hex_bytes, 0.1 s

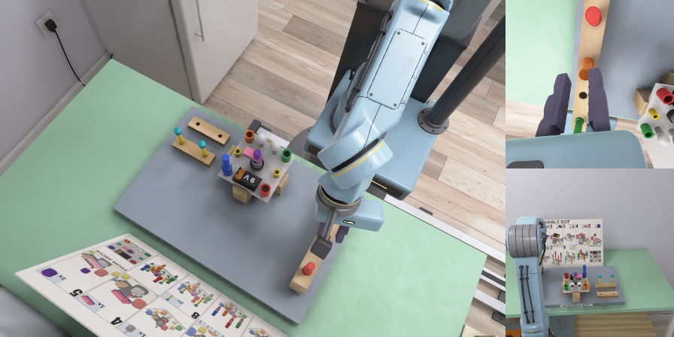R 130 661 172, -7 94 -34, -98 -1 18, 21. Camera 852, 1 91 41, 100 -1 0

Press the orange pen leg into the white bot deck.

7E3801856800800800B3D
